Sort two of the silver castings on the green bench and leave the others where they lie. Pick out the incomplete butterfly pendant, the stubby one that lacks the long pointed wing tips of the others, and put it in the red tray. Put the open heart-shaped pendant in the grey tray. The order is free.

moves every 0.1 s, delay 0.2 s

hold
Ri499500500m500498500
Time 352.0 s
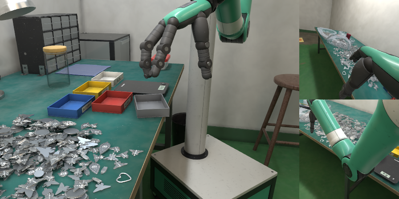C520 R518534387497596472412484455119t521486652i530630654m506630655

Ri497500500m500476498
Ri494500500m501446482
Ri493500499m502434454
Rm502454449
Rm502481465
hold
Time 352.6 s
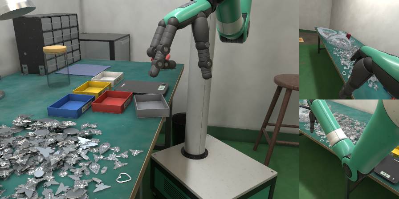C520 R518534387497596472412484455086t521486652i522626654m507559612

Rm500498492
Ri499499500m500500494
R499501500499500499500t500506501i500494500m500500496
R497502499498500498500t500511501i500489500
R495504499495499496500t500513501i500490500
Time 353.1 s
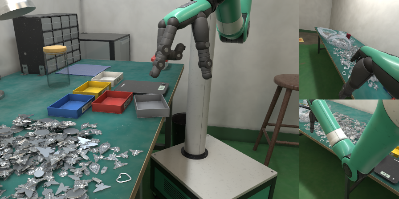C520 R518534387498596471412484455080t521488652i521622655m508554593

R493505498492499494500t500513500i500490499
R489509497490498492500t500512500i500489497
R487512495488498490500t500511499i500489492
R486514496486498489500t500511494i502488484
R487515496486498489500t502512486i503488484
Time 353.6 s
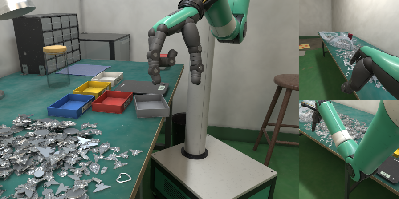C520 R513539384513588455412489455047t522510653i522600649m508554593

R487517496486498489500t502510484i503490490
R486518495485498489500t502507486i502492496
R485520495485498489500t500510493i500497499
R485523495486498489500t500504497i500497500
R484527494486498489500t500502499
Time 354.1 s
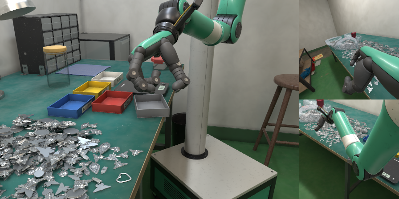C520 R506548380532568434412496453023t524527634i525586635m508554593

R481532492486499490500
R478535491493500495500t500504500
R478534491504500502500t500503499i500497499m500500499
R482530491511500507500t500502500i500501500m500500499
R487525492514500509500t500501500i500499500
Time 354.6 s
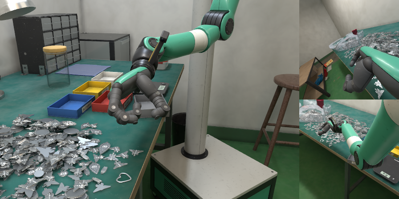C520 R495565376539559429413499451019t524530633i526583635m508554593

R489520493516500510500i500501500m500500501
R490517493516500510500t500501500
R492515494515500509500i500501500
R493513495514500508500
R494510496513500507500
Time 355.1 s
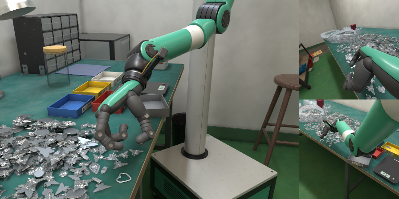C520 R489577373528581449414498450018t524532633i526585635m508554593

R496509496511500507500
R496508497510501506500
R497507497509501505500
R498506498507500504500
R499505499505499503500
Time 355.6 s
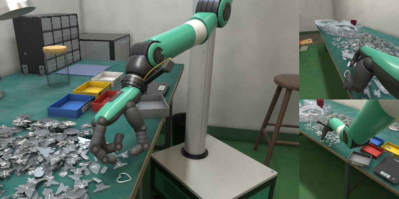C520 R486582372519592465413499450018t524532633i525585635m508554593

R499504499503500502500
R500505499
R500505500
hold
hold
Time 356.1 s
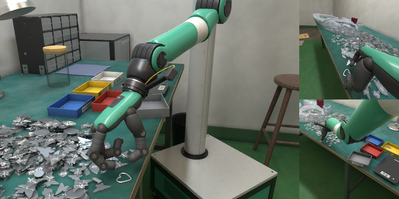C520 R486585372516594470414499450018t524532633i525585635m508554593

R500501500
R501507497500499500500
R501512494500498500500
R500513494
R500510496500499500500
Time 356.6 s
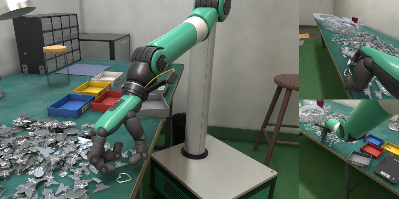C520 R486588370517594470414499448018t524532633i525585635m508554593

R500507498
R499506500
hold
hold
Rt499500501
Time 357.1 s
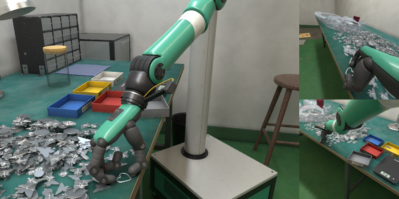C520 R486591369517594470415499448018t525532633i525585635m508554593

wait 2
Rt499505500i500495500
hold
Ri500495500
Rt499499500i500500501
Rt499500500i500498499m500500499
Rt500502499i501496498m500500496
